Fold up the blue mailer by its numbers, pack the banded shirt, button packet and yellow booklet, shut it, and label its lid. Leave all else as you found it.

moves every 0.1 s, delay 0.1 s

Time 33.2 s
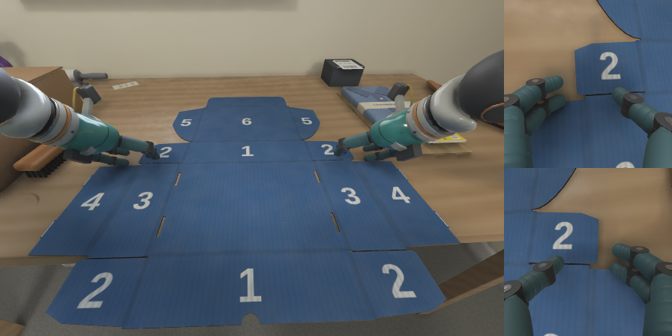C542 R555566330483580558599512511052t500464646i512535647m488533646e620493253 L437566327515581557599487492053t500536645i512465646m488467646e375493249 E500542

R502505486m500508502 L499503487
hold
R502506496m500508501 Lm500493501
L499503498
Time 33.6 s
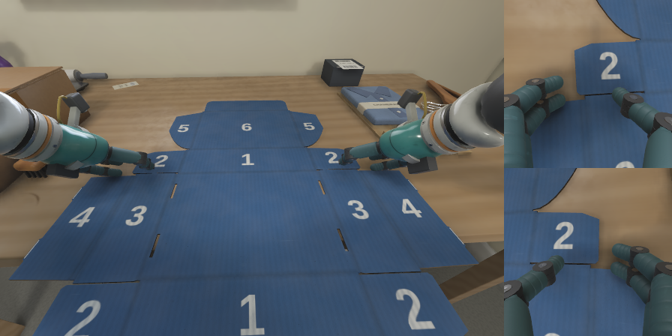C542 R555565326483580558599512511053t500464646i512535647m488534647e622493251 L437566323515581557599487492053t500536645i512465646m488466646e374493247 E500542

Rm500508501 L499503498500499500500
hold
Rm500509501 Lm500492501
R502504497t500493500i500507500m500517500 L499499499t500492500i500507500m500505501
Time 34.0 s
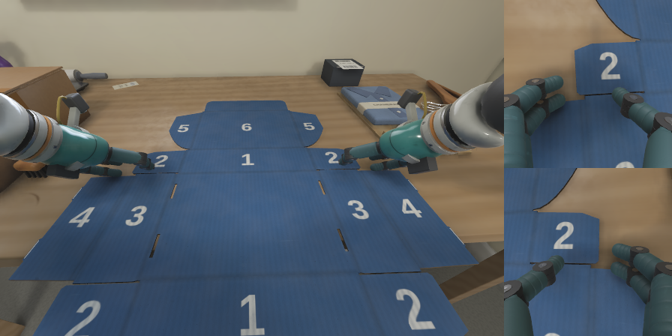C542 R555565326483580558599512511053t500464646i512535647m488534647e622493252 L438566323515580558599487492053t500536645i512465646m488466646e374493247 E500542

R502499497t500487500i500513500m500525499 L499492499t500488500i500512500m500511500
R503492500498501502500t500488500i500512500m500527499 L503483496498497499500t500488500i500512500m500512500
R503483505498502505500m500522498 L511475490497492496500t500497499i500502500m500503499e499491504
R502480514497504511500m500502500 L523479479494483492500t500488496i500508498m500509497e505503506
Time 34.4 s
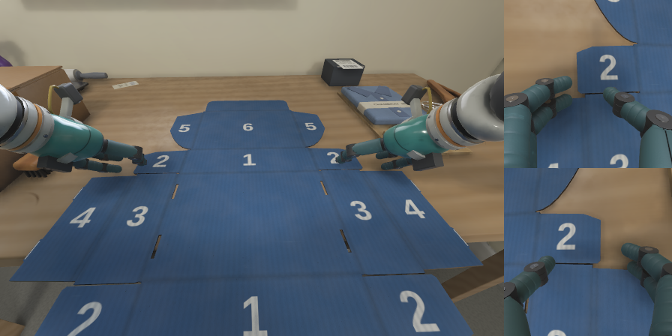C542 R555561326482581556598516510084t500452646i512547647m488560646e623490251 L439559320514582556599485498032t500525645i512476646m488476647e373490248 E500542

R502484524495507519500m500491501 L536490468491473488500t500498500i500502500m500501500e517524510
R503488533494509525500m500488501 L545498460489467486500t500490497i500509498m500509498
R504490536494510528500 L548501457488465485500t500502502i500500501m500499501
R504489537494511529500m500496500e494505506 L548501458488465485500t500496500i500503500m500503500
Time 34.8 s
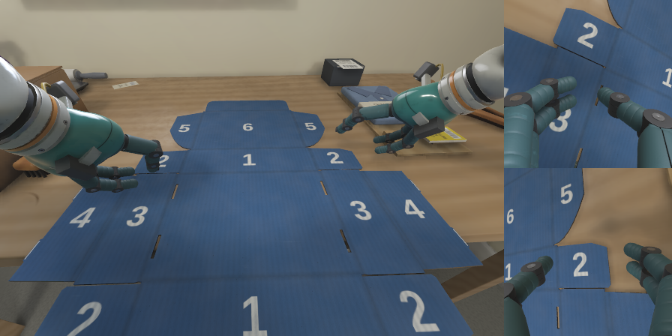C542 R556555339461575553588548495081t500451646i512548647m488550647e623486253 L457556304507588548584469545019t500517643i512481645m488481645e383505252 E500542

R503489537493511529500m500498500e489519504 L547501458488464485500t500488496i500509497m500509497e547543508
R502491536493511529500e484529504 L547502457488465485500t500503501i500499501m500499501e545528514
R502492534494511529500 L546502459488466485500e541513520
R501496530494509525500 L538508465490471487500e533506518
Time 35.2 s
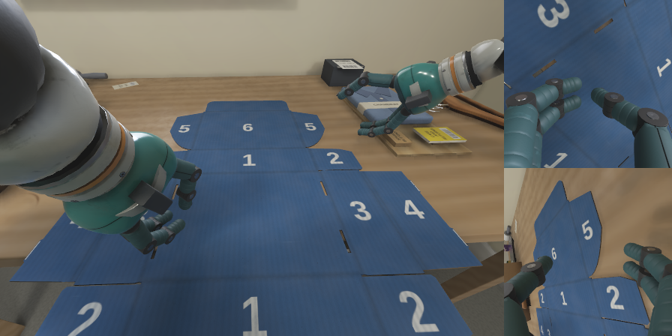C542 R557550355441559555557579476080t500451646i512548647m488549647e616497256 L478557285506593535541466584018t500518644i512482646m488482646e403518258 E500542

R499501524496507519500 L525517477493480492500e519501512
R496508515497505513500 L513522488496489496500e508499505
R494514507499503507500 L505521496498496498500e501501499
R494516502 L501517499
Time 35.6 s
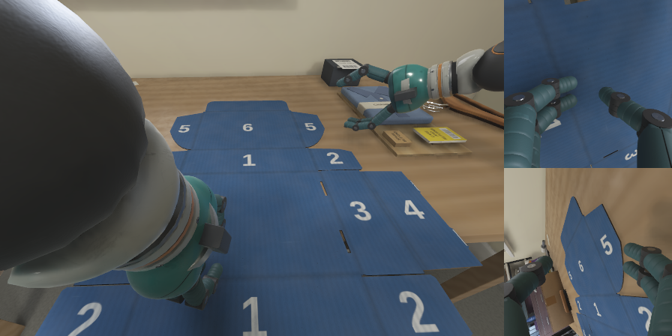C542 R556553363434549557537587469080t500451646i512548647m488549647e608506259 L486565279506595531521469593024t500521645i512480647m488480647e408518261 E500542

R496514500 L499512500
R498507501500500500500 L499506500
R499505500
hold
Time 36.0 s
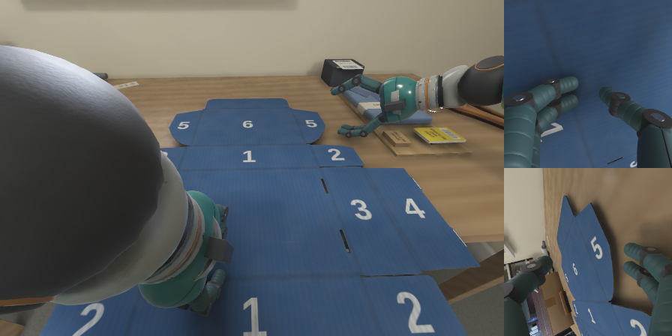C542 R555556363434548557537588469080t500451646i512548647m488549647e605508259 L486568278507595530521469593023t500521645i512481646m488481646e408519260 E500542

Li500498501m500498501
Li500497501
L500504501i500497502m500497501
L500505501
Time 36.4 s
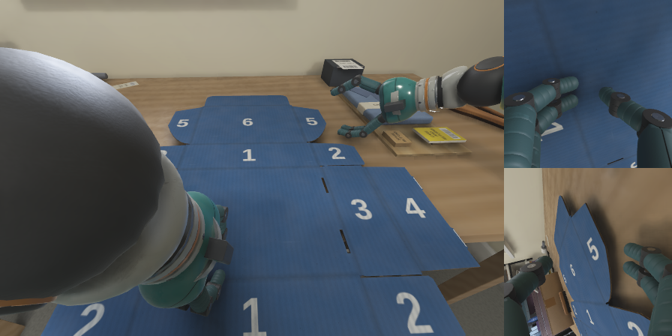C542 R555556363434548557537588469080t500451646i512548647m488549647e605508259 L486568278506595530521469593023t500521645i512481646m488481646e408519260 E500542

L500506501i500496502
Lm500497501
hold
Li500495502m500501500
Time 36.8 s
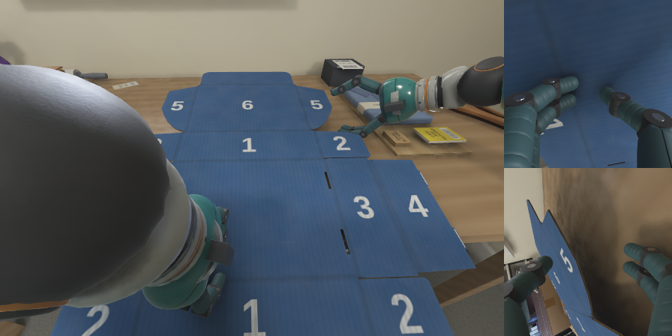C542 R555556363434548557537588469080t500451646i512548647m488549647e605508259 L486569278506595530521469593024t500521645i512481646m488479647e408519260 E500542

hold
R495501500
R486501500 Li500494502
R472500499
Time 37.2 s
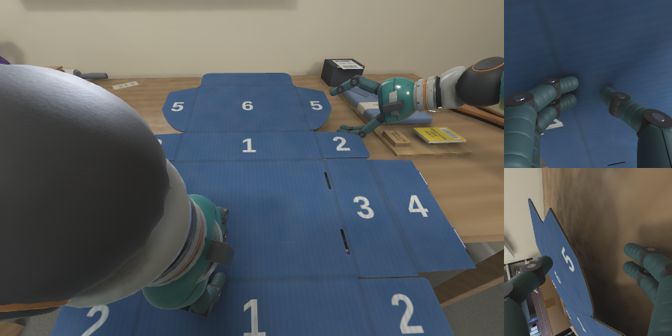C542 R552557363434548557537588469080t500451646i512548647m488549647e605508259 L486569278506595530521469593024t500521645i512481646m488479647e408519260 E500542

R457500499 Lm500500499
R453500499 Li500493503
R463501499
R478500499 L500500501
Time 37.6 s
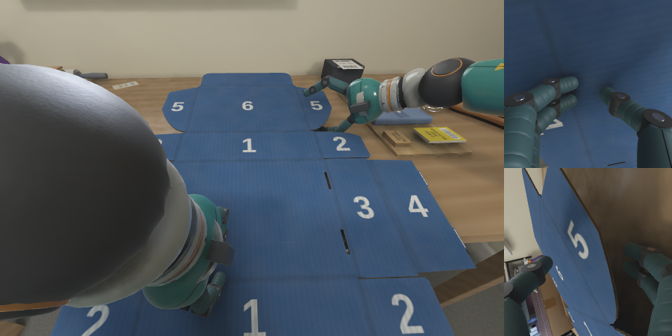C542 R534557362434548557537588469080t500451646i512548647m488549647e601507263 L486569278506595530521469593024t500521645i512481646m488480646e408519260 E500542

R491500499 L500494501
L499487503501501499500i500493502
R500500501 L498479507503503498500
L495477516509510495500i500501499
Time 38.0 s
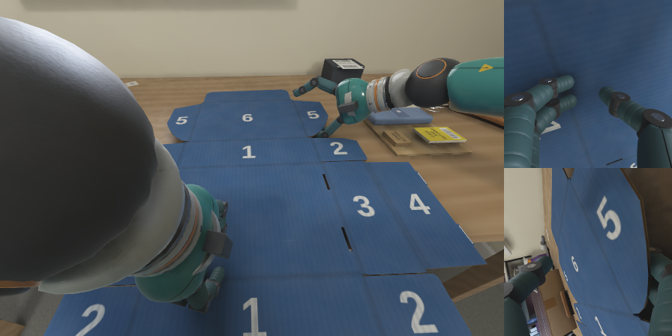C542 R532557362434548557537588469080t500451646i512548647m488549647e600507264 L485563280508594532523467592027t500521645i512475649m488480646e407517261 E500542

R500500500 L489485529517519490500i500504498
Rm500499500 L484493536522525487500i500505498
L483498536524527487500e444481462
L484502533523525489500m500500501e457494455
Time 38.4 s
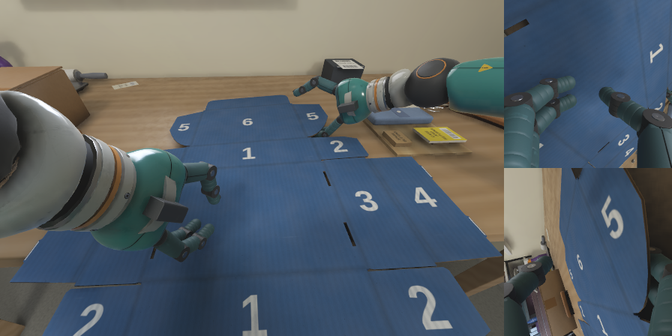C542 R532556362433548557537588469080t500451646i512548647m488549647e600507264 L481558294537579550542438567025t500521645i512479647m488480646e386507253 E500542

L489511523516517492500e477507461
L494518513509509495500e494515471
Rm500499500 L497518505e501516480
L498513501e503512488
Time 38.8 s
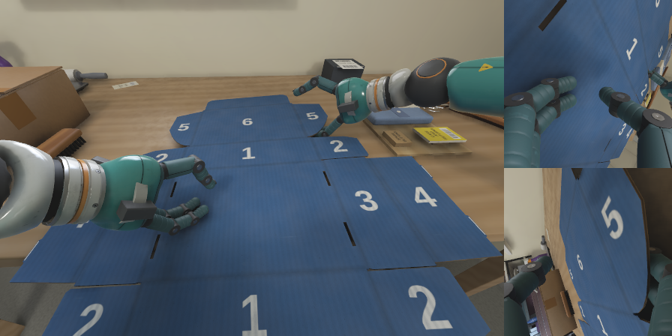C542 R532557362434548557537588469080t500451646i512548647m488549647e600507264 L478564301552567554546426548024t500521645i512480646m488481647e381512240 E500542

L499509500m500499500
Lm500497500
Rm500498500 Li500497501m500495501
Li500495501m500494501
R499499499501498499500 Li500495502m500492502
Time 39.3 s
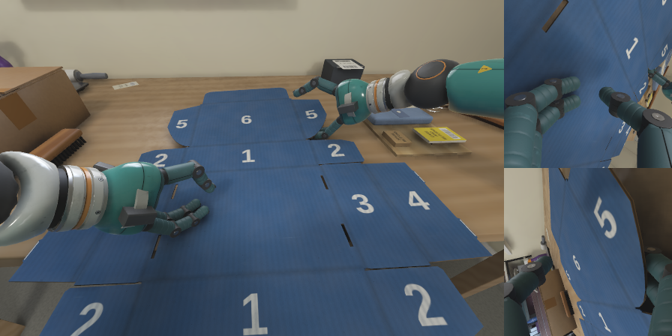C542 R532557362433548557537588469080t500451646i512548647m488549646e600508264 L477565301551567553547426548020t500521645i512483646m488484645e381513239 E500542

R498496496504493496500m500497500 L500506501i500494502
R497492491509485492500t500504500i500496500m500499500 L500507501i500494502m500491502
R497481484516474487500t500506500m500495500 L500509501i500494502m500490502
R498471476522467484500t500514499i500490499m500488500 Li500493502
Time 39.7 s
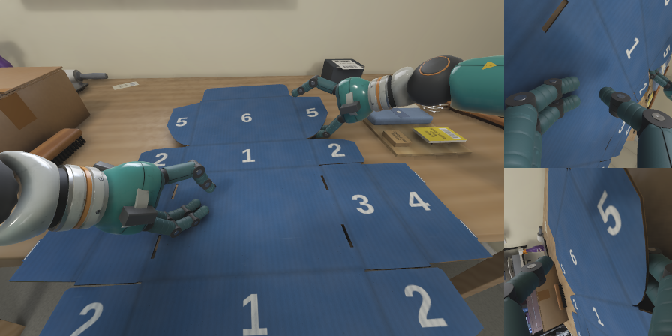C542 R531554359428548551548587486078t500453646i512547647m488549646e601508263 L477565301551567553547426548021t500521645i512482646m488484646e381513239 E500542

R500465469526464485500t500522497i500482499m500480499 L500509501m500489502
R503466462527464487500t500520497i500482499m500481499 Li500492502m500488503
R505469456526466491500t500490501i500502501m500501500 Li500491502m500487503
R507475452526468494500t500488502i500504501m500500501 Lm500487503
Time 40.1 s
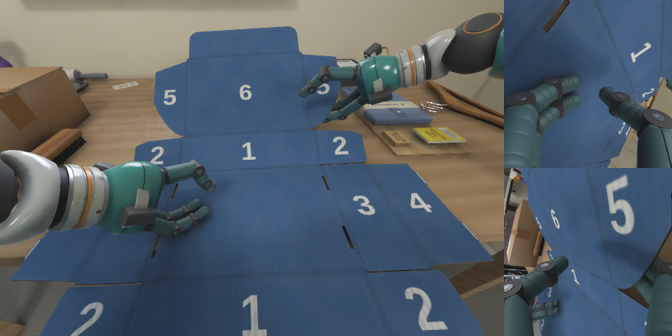C542 R531540344418549529557568546044t500474643i512532646m488537647e610504258 L477565301551567553547426548021t500521645i512482646m488483646e381513240 E500542

R509483449526470496500i500506501m500499500 Li500491502m500486503
R509491447526471497500i500501500 Li500490501
R507499446524474499500m500493499 Lm500486502
R506506447523478500500m500492499 Li500490501
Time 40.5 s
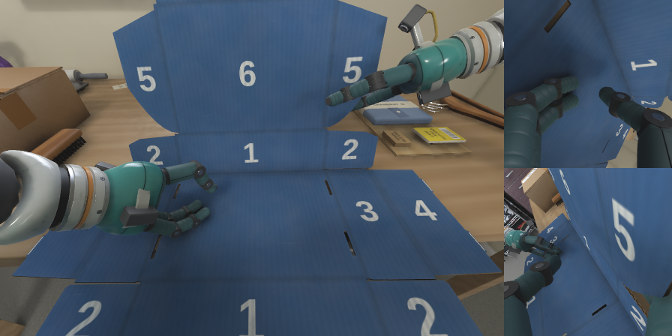C542 R535534320412546511531538587064t500461645i512539647m488544647e619505245 L478565301552567553547426549023t500521645i512481647m488481647e381513240 E500542

R506515449522480501500m500491499 Lm500487502
R505519457519484501500m500488498 Li500491502
R501513476510490500500i500499499m500486498
R500503498501498500500i500499500m500490499 Lm500490502
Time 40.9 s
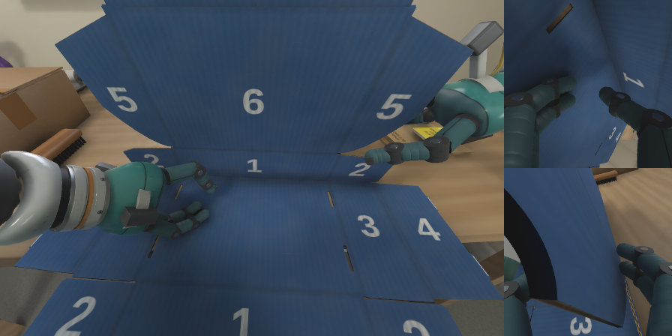C542 R537539300410543502506509599062t500461645i512540647m488539646e622510233 L478565301552567553546426549025t500521645i512479647m488478647e381513240 E500542

R498495514494504499500i500499500
R496490526487509498500
R494486544480515498500m500497500 Li500493501
R492487557475521499500m500499500 Lm500492501
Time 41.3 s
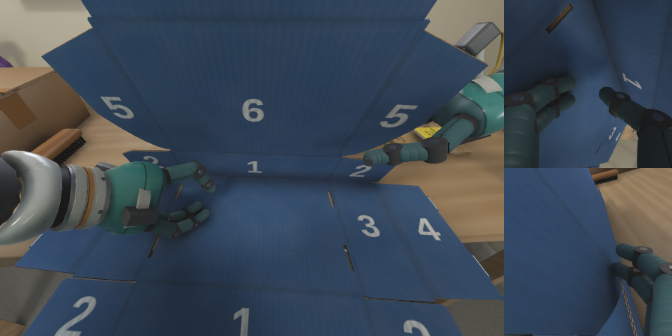C542 R536536308411545504515521597058t500461645i512538647m488533646e620507242 L478565301552567553546426549026t500521645i512479647m488478647e381513240 E500542

R490495562473526500500e483487539
R490506563471530502500t500501500m500500501 Le502508492
R492517561470533504500t500505499i500496499m500498500 Li500493501m500492502
R496526555471534505500t500501500i500499500m500500501 Li500494501e503509491
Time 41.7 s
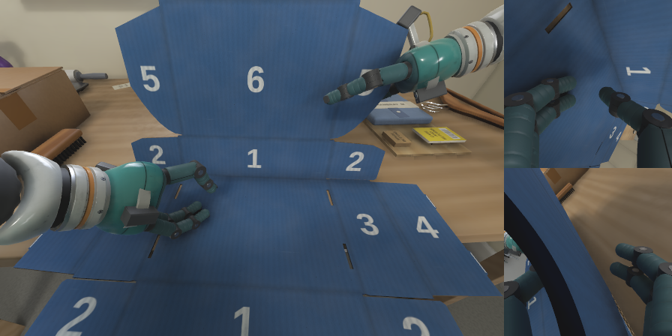C542 R533536335414547519547558567058t500461645i512538647m488533646e611503257 L478565301552567553547426549025t500521645i512479647m488479647e381514239 E500542

R508530546475531506500t500505500i500496500m500497500 L498508502m500492502
R524529535480527507500t500501500i500499500m500503500 L498507502e503510490
R545521522488519505500t500501500i500499500 L498505502m500493501e503510489
R555512511494511503500 Le503508491
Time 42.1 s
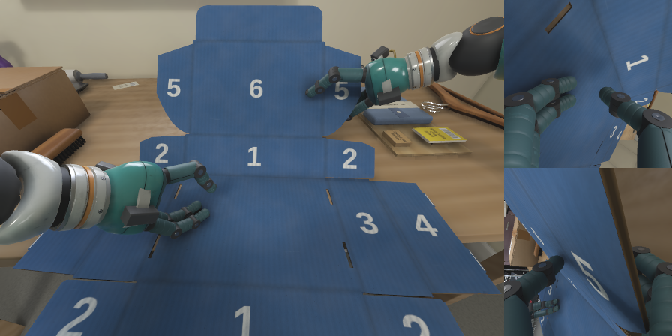C542 R540547353421549537558579520052t500464645i512535646m488533646e606505260 L478564301552567553546426549025t500521645i512479647m488479647e382516236 E500542

R547504505 L498504501m500494501
R530503502 L498504501i500495501e502506492
R513500501 Li500496501m500495501
R503500500 Lm500496501
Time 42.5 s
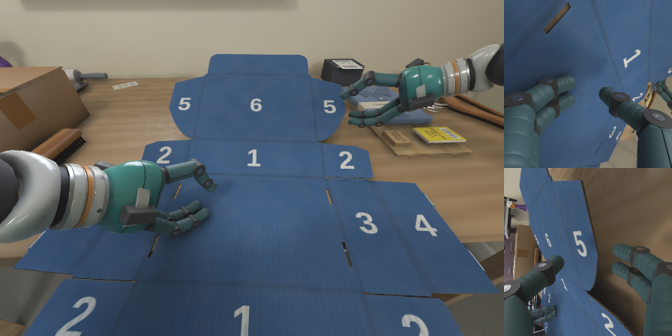C542 R557549355423549540558580513054t500464645i512535646m488535646e608504259 L478564301552567553546426548027t500521645i512478647m488477647e383518234 E500542

Lm500497500
Li500498500
Lm500498500
Li500498500
R499502501
Li500498501m500498501
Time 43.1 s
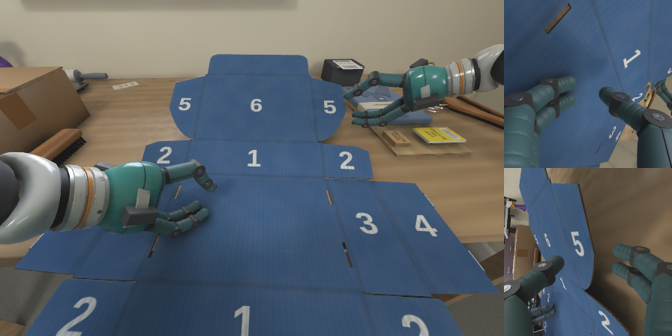C542 R557550355423549540558580514054t500464645i512535646m488535646e608504259 L478565301552567554546426548025t500521645i512479647m488478647e383518234 E500542

hold
Li500498501
hold
Li500498500m500498500
L499504502 B499500500
L499504504i500499500m500498500 B497500499
L499503507 B494501499
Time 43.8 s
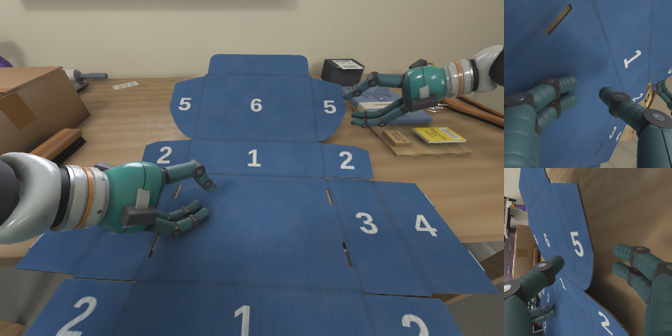C542 R557550355423549540558580514054t500464645i512535646m488535646e608504259 L478565301551567553546426548024t500521645i512480647m488480647e383518234 E500542

L500503510 B491502498
L500503512500499500500 B489502498
R500500500 L500503513 B488502497
L500503514 B486502497
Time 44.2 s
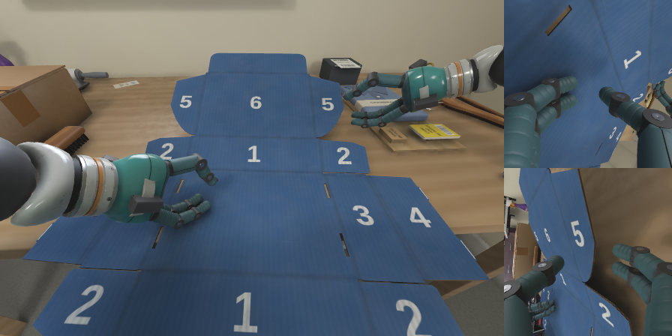C542 R557550355423549540558580514054t500464645i512535646m488535646e608504259 L478565306551567554546426549024t500521645i512480647m488480647e384518237 E500542

L500503515 B486503497
L500503514500499500500 B486503498
L500503514i500497500 B486502498
L500503513500499500500i500497501 B487502497
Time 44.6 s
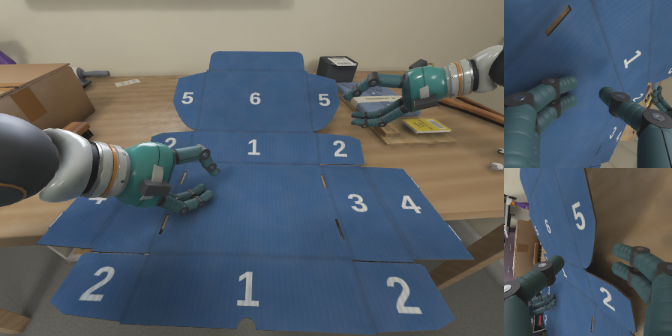C542 R557550355423549540558580514054t500464645i512535646m488535646e608504259 L478565312551567554546426549024t500521645i512480646m488480647e386517241 E500542

L500503511 B489502497
L500503508 B492502498
L500503506 B494501499
hold
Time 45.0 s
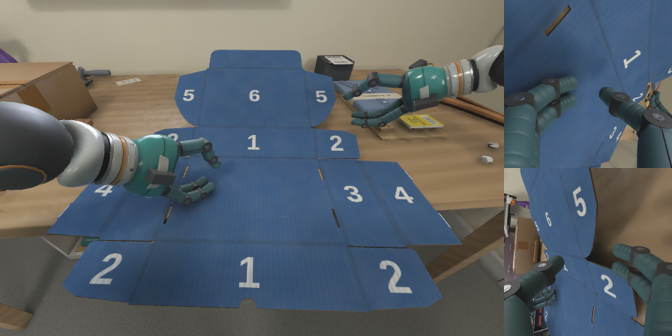C542 R557550355423549540558580514054t500464645i512535646m488535646e608504259 L478565316551567555545426549024t500521645i512480647m488480647e387517243 E500542

L500503501
hold
hold
L500503501500499500500
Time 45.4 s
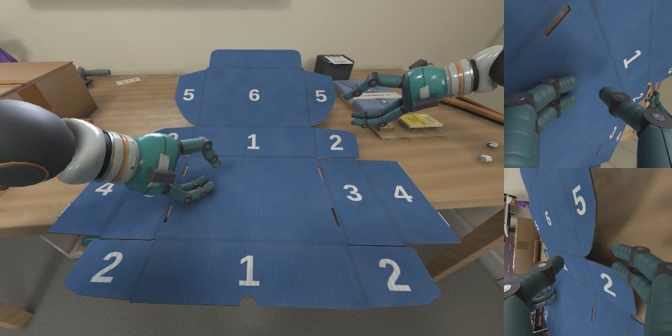C542 R557550355423549540558580514054t500464645i512535646m488535646e608504259 L478565316550567554546426549024t500521645i512480647m488480647e387517244 E500542

Li500498500
hold
hold
R497500490498500499500t500498500i500502500m500502500 L501501501498503502500
R493500478496500499500 L502503502495507506500
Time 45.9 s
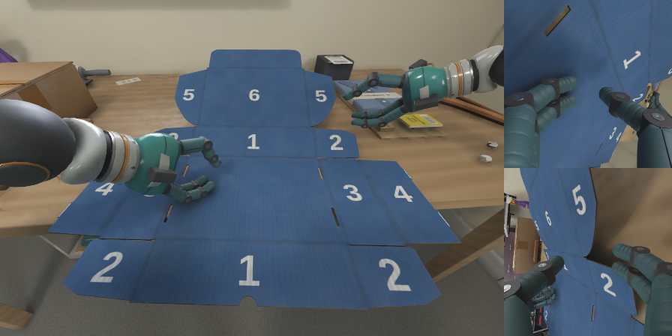C542 R557550354423549540558580513054t500464645i512535646m488535646e610504258 L478565316550567554546426549024t500521645i512480647m488480647e387516245 E500542

R489500462493501498500 L503506502491511510500
R485501450491501497500 L504507502489514512500
R483501444490500497500 L504507502488514514500m500498501
R482500443490500498500 L504506502488512516500
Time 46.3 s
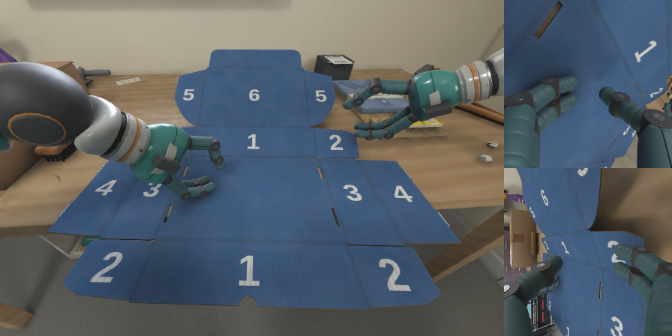C542 R552550336425556535561579504057t500462645i512537646m488537646e622499246 L479566317547581536564441549023t500521645i512481646m488481646e391505260 E500542

R481500443490501499500 L505506502489510517500
R480500443491501499500 L505506501490510517500m500494502
R478501445493502501500 L505506501490510517500i500495502
R476502447494503502500 L505507500490510518500m500493502
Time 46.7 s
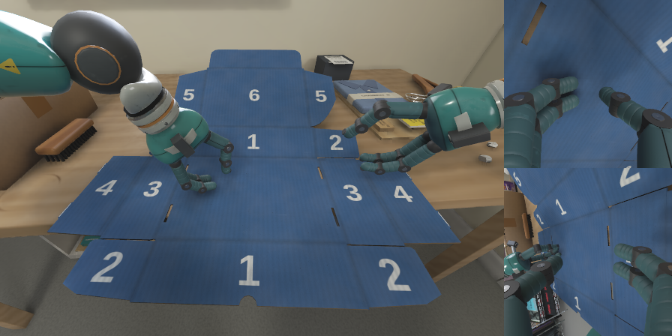C542 R543550311427562529563577492057t500462645i512537646m488537646e630491237 L481567318530594517583466545022t500521645i512481645m488483646e402498273 E500542

R474504449495505503500 L505508500492509517500m500492502
R473504451497506505500e505507481 L504508499493509516500i500495502
R471504453499506507500e500531466 L503509499494507513500m500491502
R470504455500507508500e493548453 L502508498496505510500
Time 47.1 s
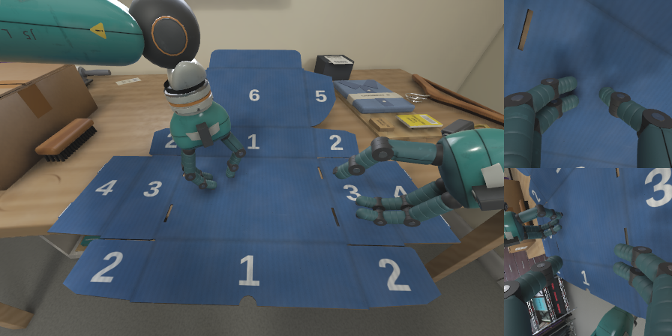C542 R532551288426560531557580483057t500462645i512537646m488537646e632495227 L482567319507600503593492535023t500521645i512479646m488482646e416494281 E500542

R469505455502509508500 L500508498498503506500i500496503m500491503
R467506453503510509500 Li500497503m500491503
R467509454502510509500e462551420
R471515459502509508500e454539419 L498508498499500500500
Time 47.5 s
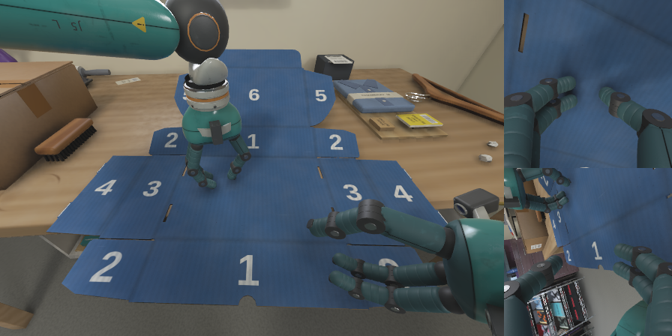C542 R518553268423548542543588478057t500462645i512537646m488537646e621519197 L483568319500600501595500532024t500521645i512479647m488480646e420493282 E500542

R479526470502506506500e458525435 Li500497502m500492502
R490541483e472514464 Li500498502
R497537501e486510495 L499508498
R500519520500500500500e494510516
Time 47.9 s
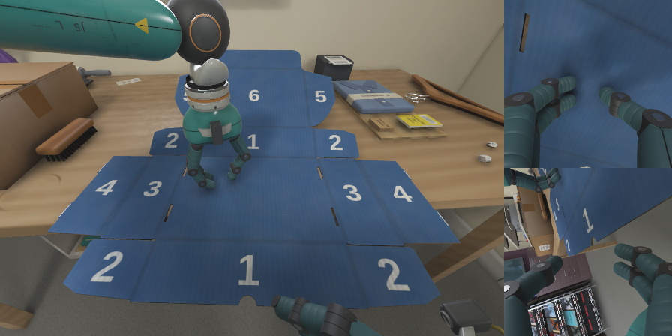C542 R511566258424542549535591477057t500462645i512537646m488537646e608527180 L483568319500600500595500532025t500521645i512479647m488479647e420493283 E500542

R501504528e500508524
R501499524e501505521 Lm500494502
R501499515e501503513 Lm500495502
Re500502505 Li500498501
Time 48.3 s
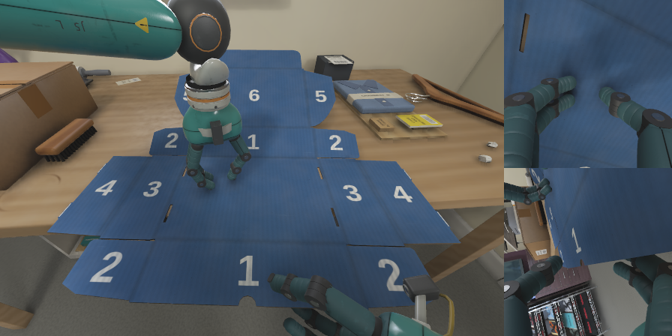C542 R511568268424542549535591477057t500462645i512537646m488537646e608530188 L483568319500600500595500532026t500521645i512479647m488478647e420493282 E500542

R500501502 Lm500496501
hold
R500499501 Li500498501m500496501
Lm500497502
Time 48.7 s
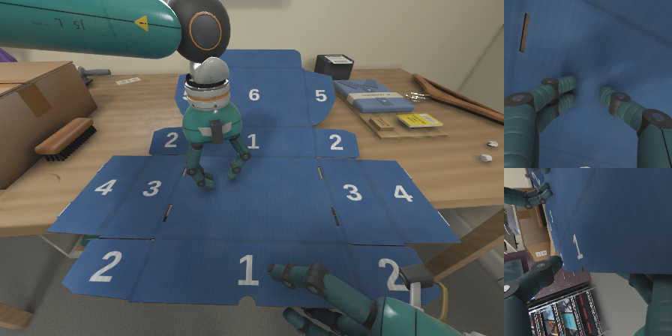C542 R511568268424542549535591477057t500462645i512537646m488537646e608529189 L483567319499600500595500532026t500521645i512479647m488478647e420493283 E500542

Li500499501
R500499500 Lm500498502
hold
hold
